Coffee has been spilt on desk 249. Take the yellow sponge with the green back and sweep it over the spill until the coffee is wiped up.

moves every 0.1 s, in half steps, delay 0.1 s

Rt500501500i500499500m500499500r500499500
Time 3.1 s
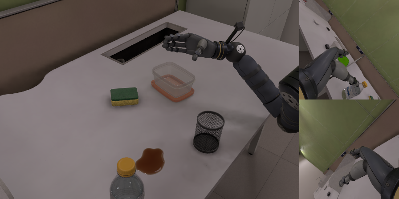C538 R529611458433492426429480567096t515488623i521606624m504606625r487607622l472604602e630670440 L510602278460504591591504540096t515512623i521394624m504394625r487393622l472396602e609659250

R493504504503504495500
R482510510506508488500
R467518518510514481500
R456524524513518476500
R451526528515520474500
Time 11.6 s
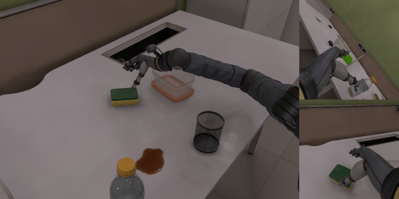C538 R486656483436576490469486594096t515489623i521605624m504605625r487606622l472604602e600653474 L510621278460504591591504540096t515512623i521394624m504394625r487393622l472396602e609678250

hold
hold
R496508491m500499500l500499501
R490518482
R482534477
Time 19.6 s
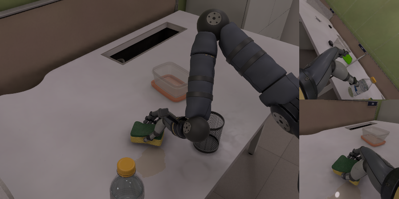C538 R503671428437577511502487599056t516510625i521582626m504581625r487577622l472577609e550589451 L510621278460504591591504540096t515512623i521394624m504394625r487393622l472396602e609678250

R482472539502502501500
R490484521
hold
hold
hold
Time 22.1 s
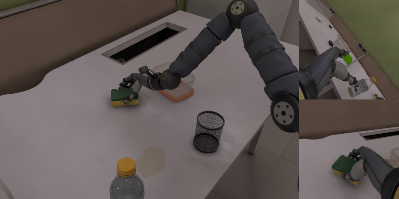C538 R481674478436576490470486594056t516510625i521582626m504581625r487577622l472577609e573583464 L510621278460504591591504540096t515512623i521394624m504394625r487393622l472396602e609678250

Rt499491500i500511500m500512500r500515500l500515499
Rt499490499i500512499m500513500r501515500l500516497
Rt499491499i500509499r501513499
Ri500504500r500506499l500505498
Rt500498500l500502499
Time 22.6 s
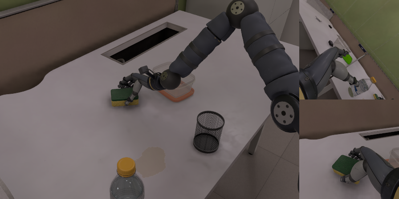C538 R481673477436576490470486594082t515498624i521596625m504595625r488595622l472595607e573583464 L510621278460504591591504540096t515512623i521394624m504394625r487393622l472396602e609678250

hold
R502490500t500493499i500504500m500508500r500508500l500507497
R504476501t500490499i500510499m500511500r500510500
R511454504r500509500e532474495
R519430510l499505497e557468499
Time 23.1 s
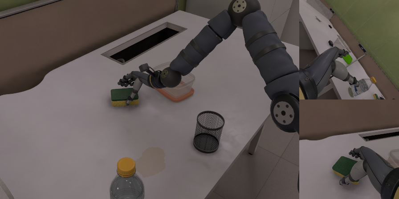C538 R481670478436576490470486594096t515489623i521603625m504604625r487605622l473600605e574582463 L510621278460504591591504540096t515512623i521394624m504394625r487393622l472396602e609678250

R528416522e574466501
R535416537l499504498e580470500
R538422549e580478498
R537426553e575482495
R531438544e558484493
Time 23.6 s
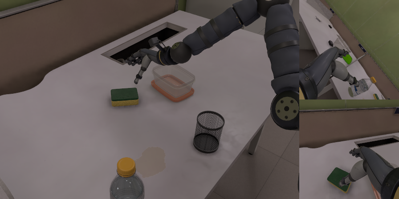C538 R489649486436576490470486594096t515487623i521606624m504606625r487607622l472604603e593574463 L510621278460504591591504540096t515512623i521394624m504394625r487393622l472396602e609678250

R524456531e539490493
R512474518e522496497
R504490507
hold
hold
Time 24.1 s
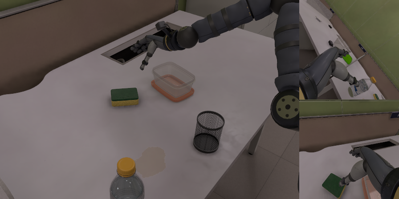C538 R493641492436576490469486594096t515487623i521606624m504606625r487607622l472604602e602572462 L510621278460504591591504540096t515512623i521394624m504394625r487393622l472396602e609678250

hold
hold
hold
hold
hold
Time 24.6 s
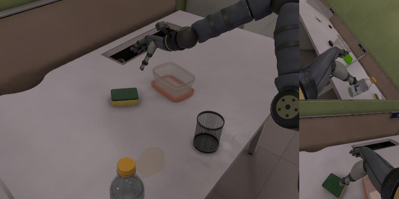C538 R493641492436576490469486594096t515487623i521606624m504606625r487607622l472604602e602572462 L510621278460504591591504540096t515512623i521394624m504394625r487393622l472396602e609678250

hold
hold
hold
hold
hold
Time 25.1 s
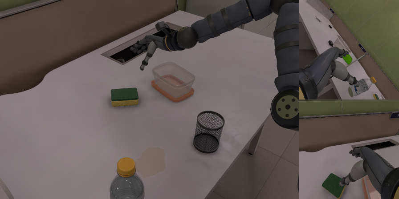C538 R493641492436576490469486594096t515487623i521606624m504606625r487607622l472604602e602572462 L510621278460504591591504540096t515512623i521394624m504394625r487393622l472396602e609678250

hold
hold
hold
hold
hold
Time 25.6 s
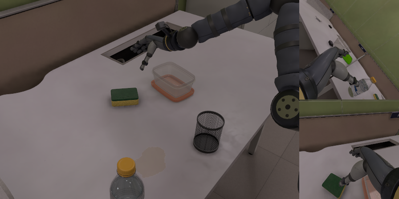C538 R493641492436576490469486594096t515487623i521606624m504606625r487607622l472604602e602572462 L510621278460504591591504540096t515512623i521394624m504394625r487393622l472396602e609678250

hold
hold
hold
hold
hold
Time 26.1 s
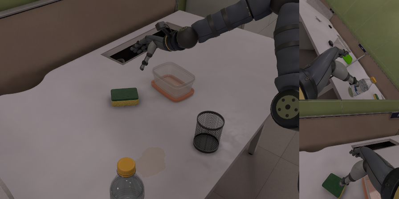C538 R493641492436576490469486594096t515487623i521606624m504606625r487607622l472604602e602572462 L510621278460504591591504540096t515512623i521394624m504394625r487393622l472396602e609678250

done
